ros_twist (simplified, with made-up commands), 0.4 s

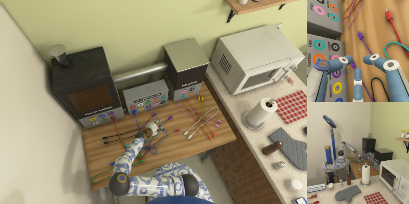R 502 -7 103, 48 -60 -64, -39 51 -77, 24, tips 0 -20 146, 18 10 147, -18 10 147. Base. Camera 9 180 1335, 47 -15 -87, -32 -95 -1

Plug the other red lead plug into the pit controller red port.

twist: {linear: {x: -0.093, y: -0.088, z: -0.032}, angular: {x: 0.00, y: -0.01, z: -0.70}}
gripper: {position: 0.024}
thumb: {thumb_x: 0.000, thumb_y: 0.000, thumb_z: 0.000}
index: {index_x: 0.000, index_y: 0.000, index_z: 0.000}
middle: {middle_x: 0.000, middle_y: 0.000, middle_z: 0.000}
cmd_vel: {linear: {x: 0.000, y: 0.000}, angular: {z: 0.000}}
